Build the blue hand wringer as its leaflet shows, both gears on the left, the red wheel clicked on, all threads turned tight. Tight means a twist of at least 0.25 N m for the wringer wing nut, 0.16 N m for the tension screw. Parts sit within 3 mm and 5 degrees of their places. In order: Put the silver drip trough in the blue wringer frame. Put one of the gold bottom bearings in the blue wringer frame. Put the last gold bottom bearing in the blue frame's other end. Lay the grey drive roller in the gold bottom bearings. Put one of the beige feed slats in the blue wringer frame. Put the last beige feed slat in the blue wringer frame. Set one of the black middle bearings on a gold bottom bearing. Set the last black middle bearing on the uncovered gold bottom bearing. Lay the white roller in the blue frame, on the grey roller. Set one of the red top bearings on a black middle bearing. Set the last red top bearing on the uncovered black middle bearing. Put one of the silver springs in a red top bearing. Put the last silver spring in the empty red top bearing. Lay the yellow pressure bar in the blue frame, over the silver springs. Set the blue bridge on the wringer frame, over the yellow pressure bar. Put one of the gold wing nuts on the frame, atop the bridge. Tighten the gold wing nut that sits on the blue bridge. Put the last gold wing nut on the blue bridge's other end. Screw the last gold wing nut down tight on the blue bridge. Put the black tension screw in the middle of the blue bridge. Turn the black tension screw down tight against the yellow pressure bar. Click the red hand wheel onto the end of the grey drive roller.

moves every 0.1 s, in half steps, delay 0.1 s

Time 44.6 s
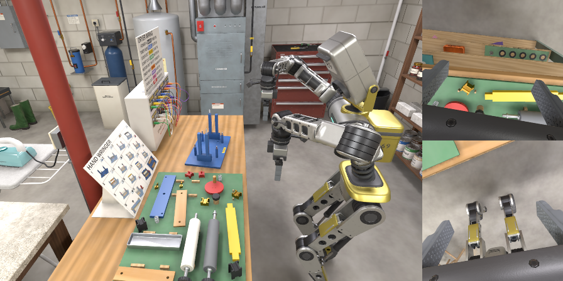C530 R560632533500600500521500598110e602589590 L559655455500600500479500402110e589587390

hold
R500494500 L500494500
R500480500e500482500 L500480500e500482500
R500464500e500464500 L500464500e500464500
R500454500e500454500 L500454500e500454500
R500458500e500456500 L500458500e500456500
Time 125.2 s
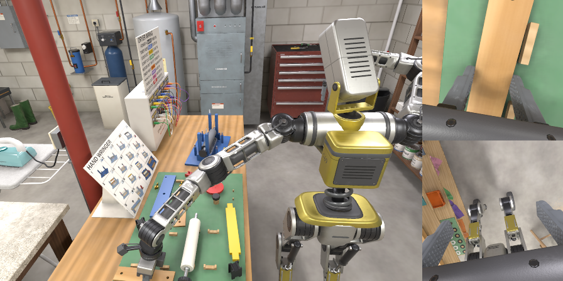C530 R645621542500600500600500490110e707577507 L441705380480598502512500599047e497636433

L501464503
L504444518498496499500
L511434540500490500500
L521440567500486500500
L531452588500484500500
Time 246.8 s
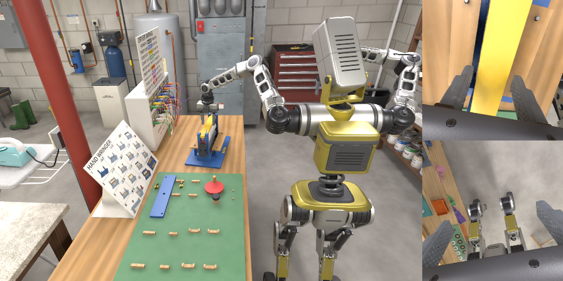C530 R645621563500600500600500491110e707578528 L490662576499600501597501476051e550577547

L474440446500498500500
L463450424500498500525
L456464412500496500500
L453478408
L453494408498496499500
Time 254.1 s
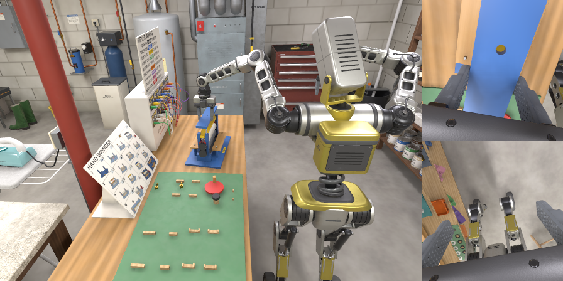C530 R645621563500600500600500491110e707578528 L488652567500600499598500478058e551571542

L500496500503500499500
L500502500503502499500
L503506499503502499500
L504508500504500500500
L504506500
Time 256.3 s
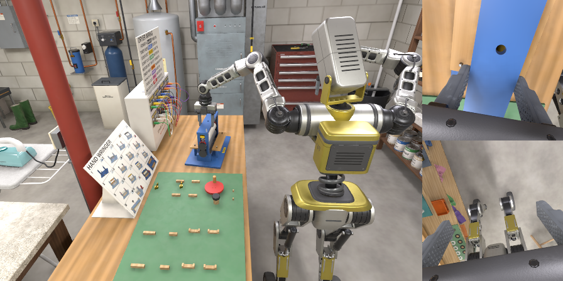C530 R645621563500600500600500491110e707578528 L488661567500600501597500477058e549573544

hold
hold
L499498497
L499482497
L497464496500498500500
L486446484500488500500
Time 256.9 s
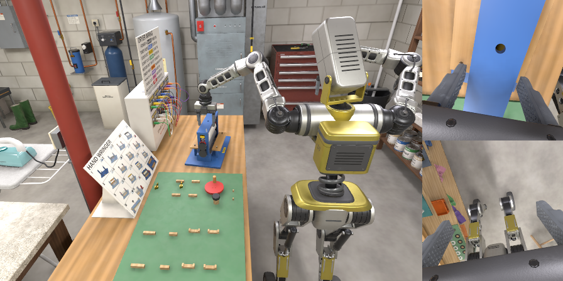C530 R645621563500600500600500491110e707578528 L488660567500600501597500477068e549573544

L471442465500476500500
L453460444500468500500
L440484428498462499490
L438506425498460499500
L440520428500462500500
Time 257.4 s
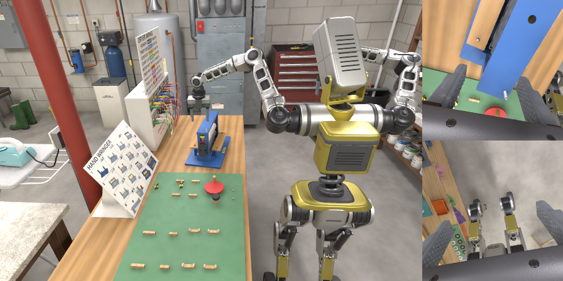C530 R645621563500600500600500491110e707578528 L479649555500600501600500500058e545569540

L445530433500462500500
L448536436500462500500
L448540439499462502500
L449544442499462502500
L453546444500462500500
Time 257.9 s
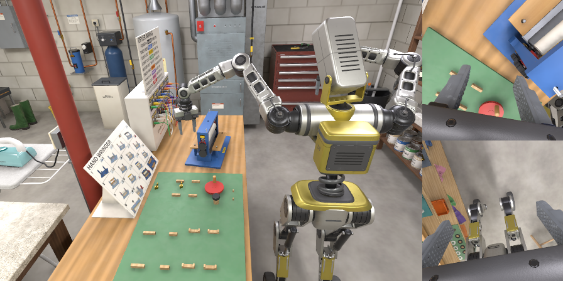C530 R645621563500600500600500491110e707578528 L462658536500600501592500539058e528576537

L455548445500460500500
L455548445500460500500
L455550445500462500500
L455550445499462502500
L454552446499462502500
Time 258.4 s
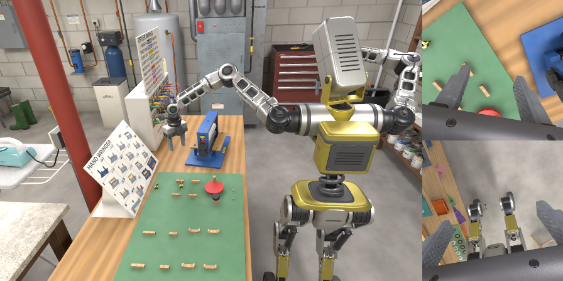C530 R645621563500600500600500491110e707578528 L450671520500600501572500570058e513587532

L455552445500462500500
L453554444500462500500
L452556441500462500500
L450558440500462500500
L450558440500462500500
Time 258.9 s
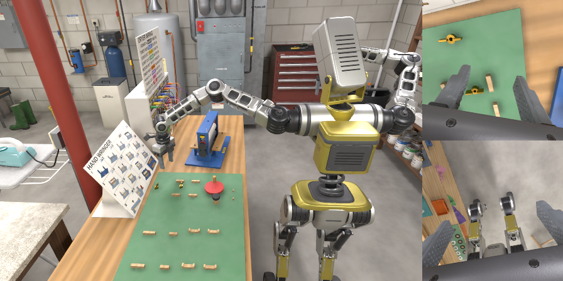C530 R645621563500600500600500491110e707578528 L438684507500600500546500589058e501598523

L453554444499466502500
L462542455499474502500
L473528470499484502500
L486514484500492500500
hold
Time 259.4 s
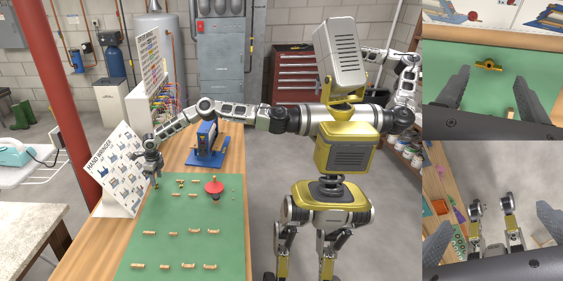C530 R645621563500600500600500491110e707578528 L427697493500600499520500598058e492612507

hold
L499502502
L499516502501500503500
L500530500
L501534498
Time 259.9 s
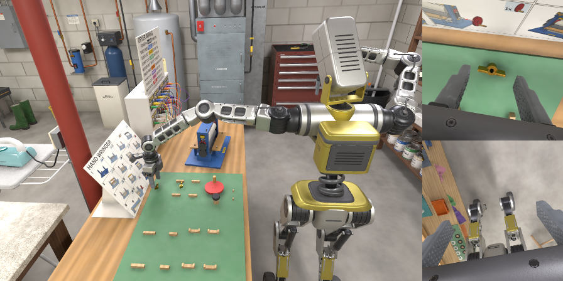C530 R645621563500600500600500491110e707578528 L427699493500600500519500598058e491613505

L498526499
L499514502
L500504500
hold
hold
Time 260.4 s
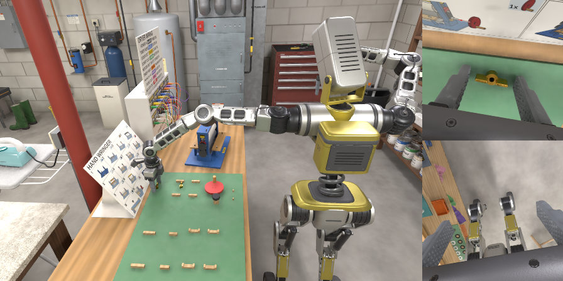C530 R645621563500600500600500491110e707578528 L427704493500600500519500598058e490616502

L500500500499500502470
hold
L502500501500500500500
L500500500
L500498500
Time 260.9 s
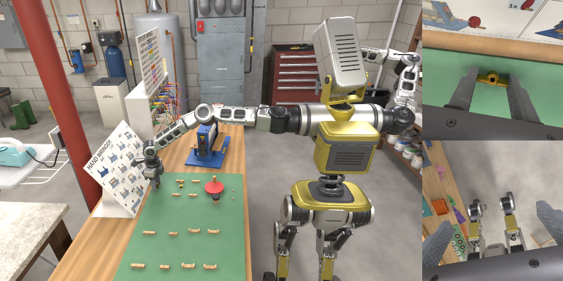C530 R645621563500600500600500491110e707578528 L427704493499600500519500598039e490615503

L500484500
L502468501500502500500
L506446510500508500500
L512430520500512500500
L522422541500516500500
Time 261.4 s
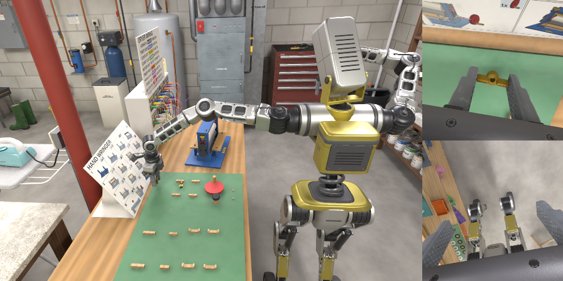C530 R645621563500600500600500491110e707578528 L428696494499600500522500597039e492612507

L533426558500520500500
L543438572498520499500
L549452580499520497500
L549462584499522497500
L549466587500524500500
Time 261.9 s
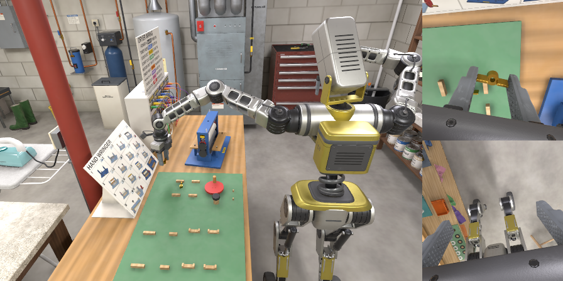C530 R645621563500600500600500491110e707578528 L439678514499600500541500591039e505596528

L550468589500524500500
L551468588501524498500
L551468588499524497500
L551468588498524499500
L549468587500524500500
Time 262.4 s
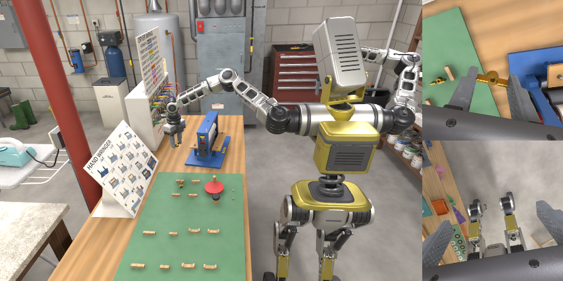C530 R645621563500600500600500491110e707578528 L451670536499600500559501581039e518589537

L549468587500524500500
L551468588501524498500
L551468588501524498500
L551466588500524500500
L549466587500522500500
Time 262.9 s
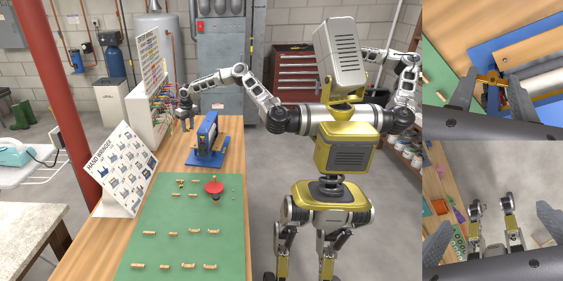C530 R645621563500600500600500491110e707578528 L465661559499600500576500565039e532585545

L548468589500522500500
L549468587500524500500
L551468588500524500500
L551468588501522498500
L548470589501520498500
